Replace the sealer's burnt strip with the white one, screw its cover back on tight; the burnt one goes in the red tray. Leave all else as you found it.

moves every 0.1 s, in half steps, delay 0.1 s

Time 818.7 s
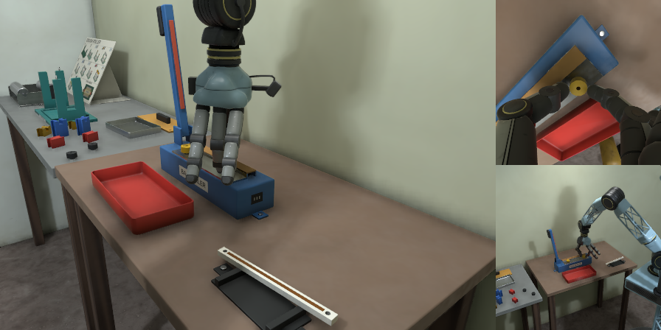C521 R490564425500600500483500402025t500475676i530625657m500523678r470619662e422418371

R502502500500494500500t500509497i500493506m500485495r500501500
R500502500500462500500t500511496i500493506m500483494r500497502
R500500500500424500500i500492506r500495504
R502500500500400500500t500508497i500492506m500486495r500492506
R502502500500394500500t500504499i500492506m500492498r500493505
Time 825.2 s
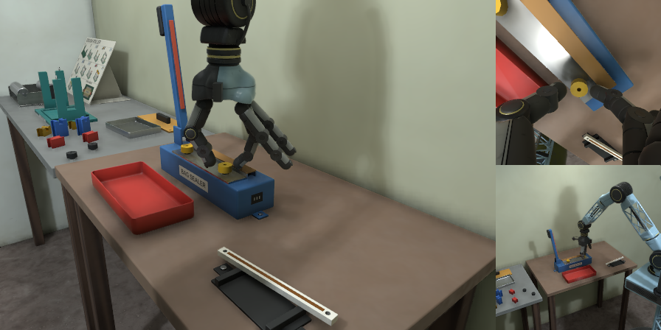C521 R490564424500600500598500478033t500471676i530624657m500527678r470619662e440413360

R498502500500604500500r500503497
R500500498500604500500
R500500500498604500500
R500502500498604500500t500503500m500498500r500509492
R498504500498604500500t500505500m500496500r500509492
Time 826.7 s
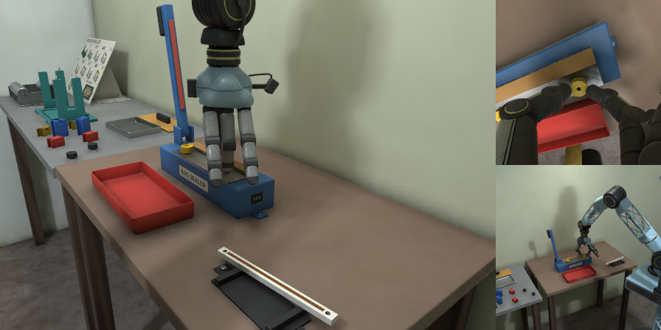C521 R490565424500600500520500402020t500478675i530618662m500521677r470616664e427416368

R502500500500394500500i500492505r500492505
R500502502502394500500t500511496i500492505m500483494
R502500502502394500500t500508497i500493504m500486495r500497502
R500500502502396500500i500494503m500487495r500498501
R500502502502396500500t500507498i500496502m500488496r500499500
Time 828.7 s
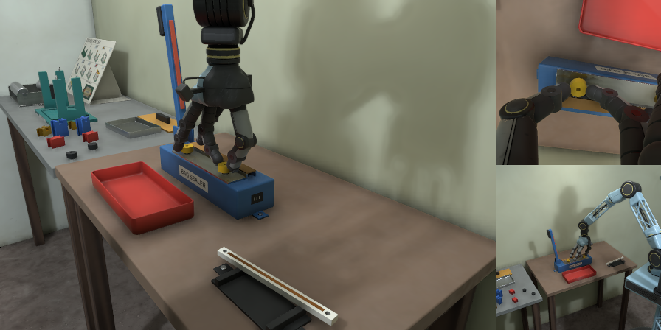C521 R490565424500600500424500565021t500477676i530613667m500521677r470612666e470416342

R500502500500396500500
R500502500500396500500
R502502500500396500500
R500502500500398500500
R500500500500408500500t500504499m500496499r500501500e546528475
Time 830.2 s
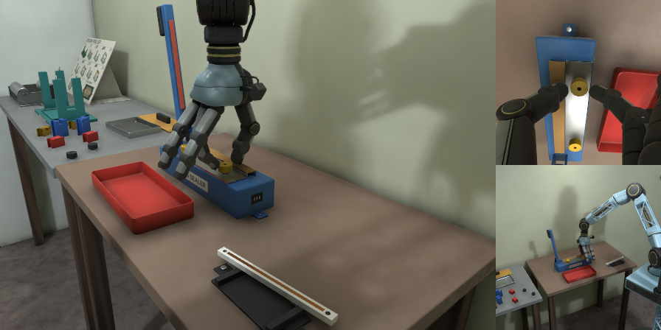C521 R490564424500600500421500439031t500472676i530614666m500526677r470614666e487425332

R498500500500564502500i500507494r500507494
R500500500500592500500i500504496r500505496
R500500500500602500500i500503497
R500500500500604500500i500505496
R500500500500604500500i500503497
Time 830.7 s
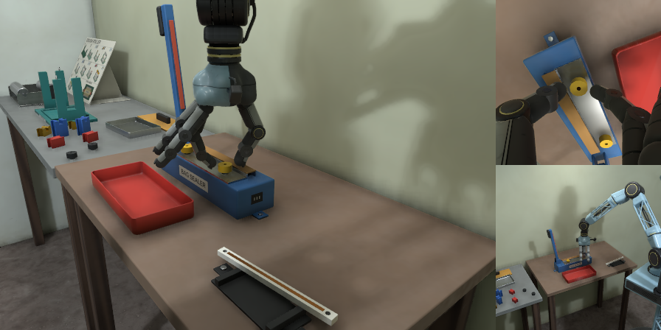C521 R490564425500600500401500490034t500471676i530620661m500527678r470625657e481421335

R498498500500604500500i500504497
R498498500500604500500
R500500498500604500500i500501499
R500500500500604500500
R500500500500604500500i500501499
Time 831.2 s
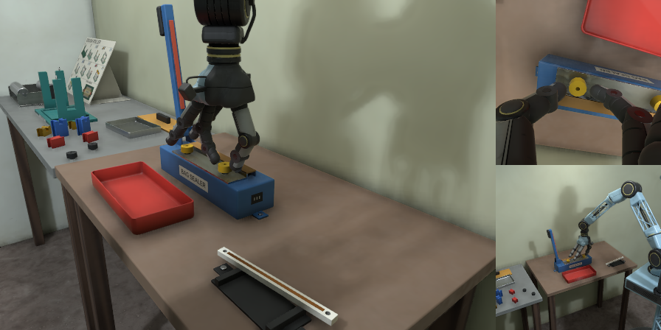C521 R490564425500600500426500567034t500471676i530625657m500527678r470625657e469416342

R498500500498604500500
R498500500498606500500i500503497
R500500500500604500500
R500500500500604500500
R500500498500604500500i500503497
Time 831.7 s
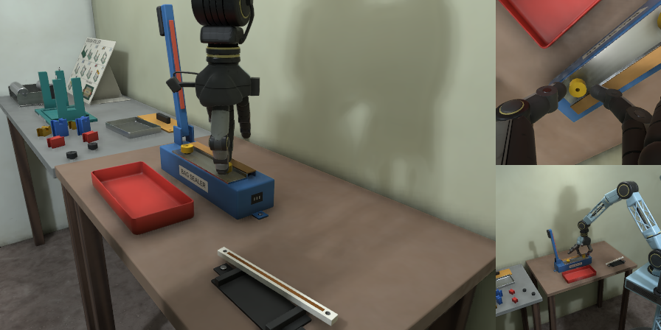C521 R490564425500600500509500600034t500471676i530623659m500527678r470624657e458413349

R498500500500604500500
R498500500500604500500
R500500500500604500500
R500500500500604500500
R498500500498604500500e462504522
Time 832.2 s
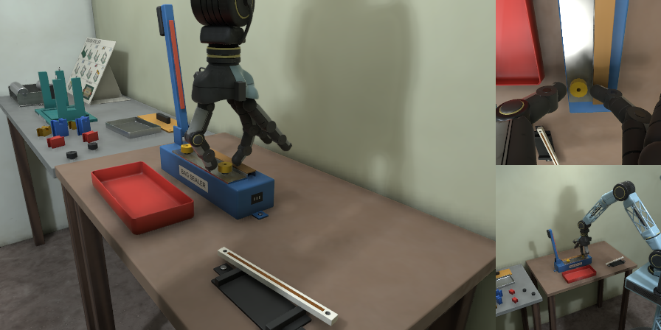C521 R490564425500600500589500545034t500471676i530622659m500527678r470624657e447412355

R498500500498604500500
R500502500500604500500
R500500500500606500500
R500500498498606500500
R500502500498604500500
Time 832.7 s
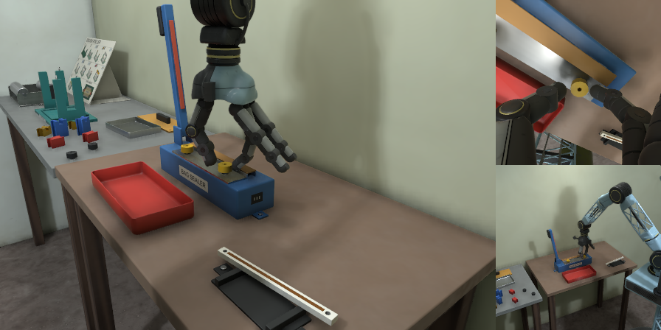C521 R490564425500600500593500464034t500471676i530622659m500527678r470624657e438413361

R500502500498604500500t500504500i500502498m500496500
R500502500500604500500t500506500m500495500
R500502500500582498500m500494500
R500504500500542498500t500502500i500503497m500498500
Rt500503499i500502498m500494498r500499500
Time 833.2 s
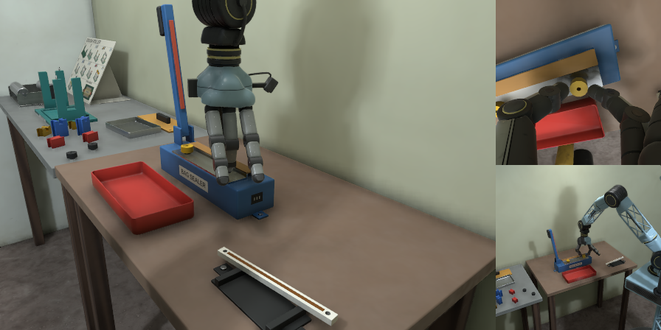C521 R490564424500600500522500402025t500475676i530621660m500524678r470624657e427416368

R500502500t500508497i500499500m500487495r500496503
R500502500500478500500t500513495i500496503m500480492r500493506
R500500500500442500500i500494505m500480492r500492506
R500500500500414500500t500512496i500495504m500480493r500492506
R500500500500404500500i500496503r500492506
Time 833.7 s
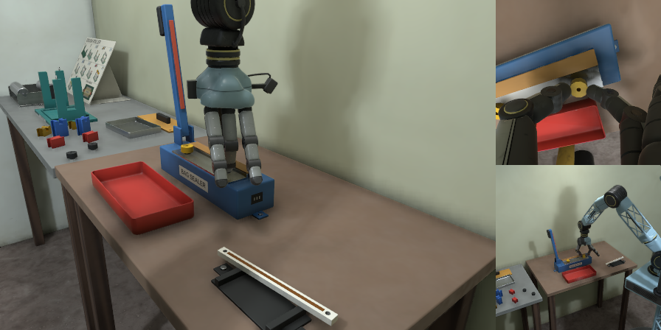C521 R490565424500600500533500406021t500477675i530614666m500522677r470618662e429416367

R500500500500402500500i500496502r500492505
R500498500500402500500i500497502r500492505
R500498502500402500500r500492505
R500500502500404500500i500495503r500492505
R500500502500404500500i500496502r500492505
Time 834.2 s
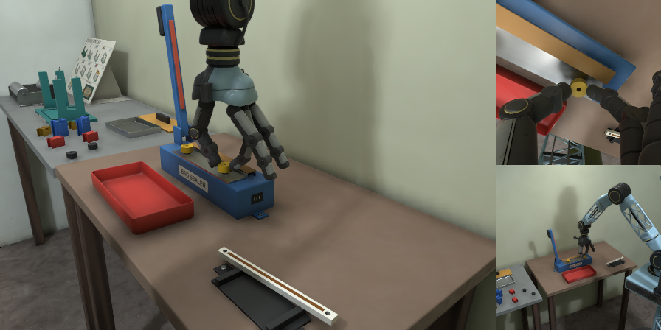C521 R490565424501600500590499456021t500478675i530609670m500522678r470607670e438413361

R500500500502402502500
R500500502502402502500i500497502r500496502
R500500502500404500500i500495502
R498500502500404500500
R498500502500402500500
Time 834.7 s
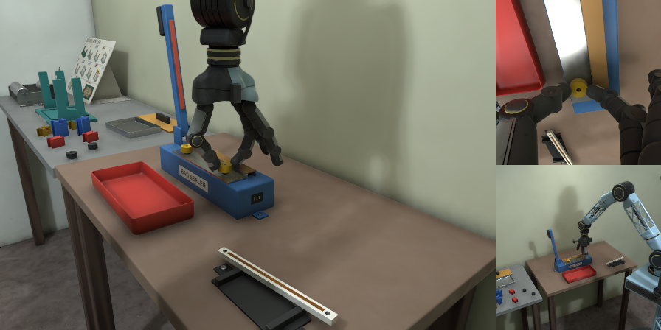C521 R490565424500600500592500539021t500478675i530604672m500522678r470598675e448413355

R498500500500402502500i500496502r500499500
R498500502500404500500i500495502e547504473
R498500500500404500500r500498500
R498500500500402502500
R496498499500422502500t500506498i500501500m500490497
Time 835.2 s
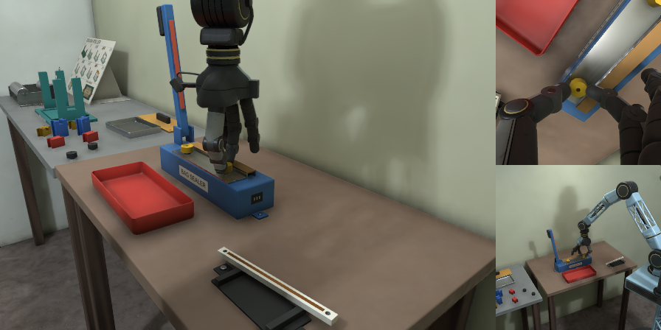C521 R490565424501600500522500597020t500477675i530595676m500521678r470596676e458413349

R498496500500460502500t500501500i500502499m500500501r500501500
Rt500499500m500501500
R498498500
Rt500499500i500501500m500501499
Rt500498500m500501500
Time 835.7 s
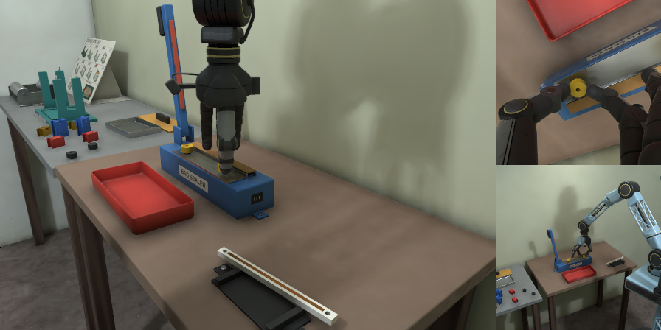C521 R490564424500600500487500599023t500476676i530596675m500522678r470596676e462414346

Rt500495500m500504500
Rt500496500
Rt500497500i500511494r500512494
R500500500500506500500t500498500i500517490m500502500r500517490
R500500500500538500500i500516490r500516490
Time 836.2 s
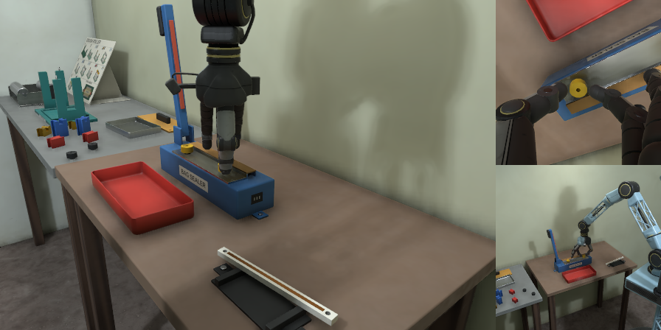C521 R490564424500600500488500599031t500472676i530602673m500526678r470602673e462414346

R500500500500574500500i500516489r500516489
R500500500500594500500i500512491r500513491
R498500500500598500500i500509493r500510492
R500500500500598500500
R500500500500596500500i500502498r500503497
